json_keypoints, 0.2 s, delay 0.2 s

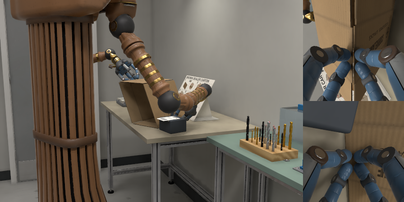R 529 -248 33, -3 72 -69, 69 51 51, 13, tips 0 -17 179, 15 -1 178, -1 15 178, -17 2 179. L 515 87 267, 3 -81 -58, -72 38 -57, 16, tips 0 17 179, 18 -2 179, 2 -19 180, -17 0 179. Base. Camera -1072 -1420 467, 75 64 -16, 65 -76 0
{"right": {"points": [531.6, -334.5, 116.4, 517.2, -256.3, 25.1, 539.9, -239.4, 41.8], "thumb": [0.0, -17.5, 179.0], "index": [15.2, -0.8, 177.6], "middle": [-0.7, 15.0, 177.6], "ring": [-17.1, 1.7, 179.0]}, "left": {"points": [511.5, 184.9, 336.3, 501.9, 94.0, 256.6, 527.7, 80.3, 277.1], "thumb": [0.0, 16.7, 178.9], "index": [18.3, -2.1, 179.2], "middle": [2.1, -18.6, 179.5], "ring": [-17.2, 0.4, 178.7]}, "base": [0.0, 0.0, 0.000]}

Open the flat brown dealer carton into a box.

{"right": {"points": [533.1, -370.6, 144.0, 501.6, -286.4, 55.1, 556.7, -253.5, 102.5], "thumb": [0.0, -34.9, 178.9], "index": [45.0, 1.1, 178.2], "middle": [1.2, 45.5, 178.0], "ring": [-35.1, -0.1, 178.7]}, "left": {"points": [514.6, 72.1, 371.4, 509.8, -9.1, 282.6, 525.3, -19.1, 293.4], "thumb": [0.0, 16.8, 178.5], "index": [15.3, 2.9, 178.1], "middle": [-2.8, -14.9, 177.8], "ring": [-16.7, -3.1, 178.6]}, "base": [0.1, -0.1, -0.001]}
